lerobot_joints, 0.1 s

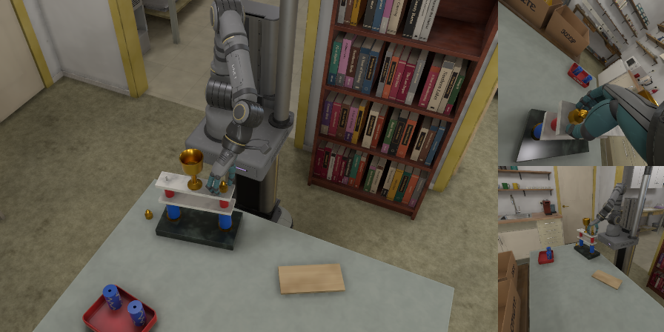R joints -6 -8 32 125 -37 48 82, 387 161 1009, 0 0 -100, 93 -36 0, 32, tips 13 17 104, 18 63 105, 3 61 105. Torso joints 530. Base. Camera 1100 560 1954, -63 -28 -73, -41 91 0
{"j1.pos": -5.7, "j2.pos": -8.0, "j3.pos": 32.2, "j4.pos": 125.1, "j5.pos": -37.5, "j6.pos": 48.1, "j7.pos": 81.9, "grip.pos": 40, "thumb_x.pos": 12.9, "thumb_y.pos": 17.4, "thumb_z.pos": 104.3, "index_x.pos": 17.9, "index_y.pos": 62.7, "index_z.pos": 105.3, "middle_x.pos": 3.0, "middle_y.pos": 61.4, "middle_z.pos": 105.2, "t1.pos": 530.3, "forward.pos": 0.0, "left.pos": 0.0, "turn_left.pos": 0.0}

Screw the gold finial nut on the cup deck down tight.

{"j1.pos": -9.2, "j2.pos": -13.5, "j3.pos": 22.8, "j4.pos": 130.5, "j5.pos": -27.1, "j6.pos": 33.4, "j7.pos": 53.1, "grip.pos": 34, "thumb_x.pos": 13.0, "thumb_y.pos": 19.4, "thumb_z.pos": 104.3, "index_x.pos": 18.0, "index_y.pos": 61.7, "index_z.pos": 105.3, "middle_x.pos": 3.0, "middle_y.pos": 60.6, "middle_z.pos": 105.3, "t1.pos": 530.2, "forward.pos": 0.0, "left.pos": 0.0, "turn_left.pos": 0.0}
